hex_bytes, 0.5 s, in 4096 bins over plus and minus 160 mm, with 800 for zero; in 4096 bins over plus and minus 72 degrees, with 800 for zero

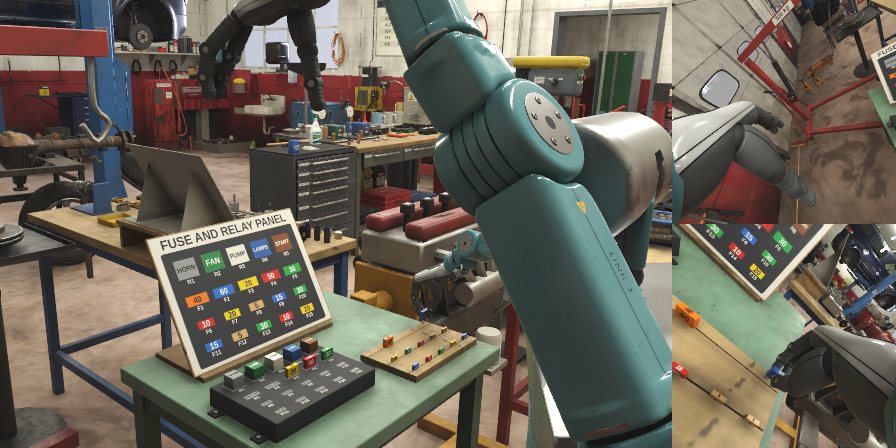R 228 582 1426, -5 100 4, -75 -7 66, 4, tips 15 37 124, 24 57 125, 6 57 125. L -77 31 689, -10 100 2, 98 10 -19, 96, tips 15 12 123, 21 -106 124, 4 -106 125. Base. Camera 639, 0 25 97, 100 -2 0

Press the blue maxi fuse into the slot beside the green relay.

C9B8655E7800800800FFF7FD80C7FD7F57ED7F78077F17FD800800800800800800000800800800800800800800800800800800800
